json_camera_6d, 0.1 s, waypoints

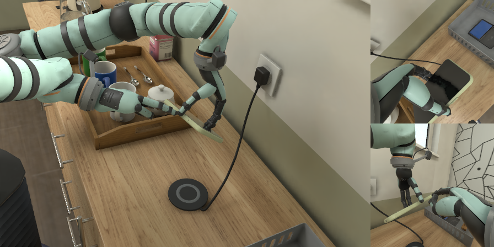R -64 -18 718, 60 34 72, 72 15 -68, 0, tips 27 65 79, 24 92 102, 4 34 54. L 22 -10 750, -58 80 16, -67 -36 -65, 72, tips 13 3 105, 18 -81 105, 4 -82 106. Camera 1490, 10 -77 -63
{"right": {"position": [-0.064, -0.018, 0.718], "rotation": [0.337, -0.928, 0.158, 0.723, 0.147, -0.675], "gripper": 0.000, "thumb": [0.027, 0.065, 0.079], "index": [0.024, 0.092, 0.102], "middle": [0.004, 0.034, 0.054]}, "left": {"position": [0.022, -0.010, 0.750], "rotation": [0.457, 0.487, -0.744, -0.672, -0.358, -0.648], "gripper": 0.072, "thumb": [0.013, 0.003, 0.105], "index": [0.018, -0.081, 0.105], "middle": [0.004, -0.082, 0.106]}}

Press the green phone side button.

{"right": {"position": [-0.044, -0.009, 0.739], "rotation": [0.337, -0.928, 0.158, 0.723, 0.147, -0.675], "gripper": 0.000, "thumb": [0.027, 0.066, 0.079], "index": [0.024, 0.092, 0.102], "middle": [0.004, 0.034, 0.053]}, "left": {"position": [0.023, -0.011, 0.749], "rotation": [0.450, 0.489, -0.747, -0.682, -0.352, -0.641], "gripper": 0.058, "thumb": [0.013, -0.018, 0.106], "index": [0.017, -0.067, 0.106], "middle": [0.003, -0.076, 0.106]}}
